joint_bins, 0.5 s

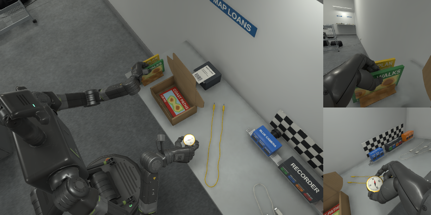R joints 32 43 -16 128 21 -83 102, 531 -252 180, 61 50 -62, 64 -77 0, 30, tips 18 15 125, 18 75 126, 6 45 63, -10 42 56, -22 42 51. L joints 40 16 -32 99 -32 -101 110, 603 265 100, 70 14 -70, -5 -97 -24, 5, tips 16 -35 124, 21 -57 126, 4 -54 125, -13 -52 122, -27 -52 109. Torso joints 256. Base. Camera 321 -563 1185, 17 46 -87, 85 -52 -10

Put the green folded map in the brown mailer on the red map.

128 128 128 128 128 128 128 40 127 128 128 128 128 128 128 128 128 128 128 128 128 128 128 140 132 131 160 124 115 116 0 128 127 127 128 130 127 128 129 128 128 130 127 128 128 128 128 128 128 128
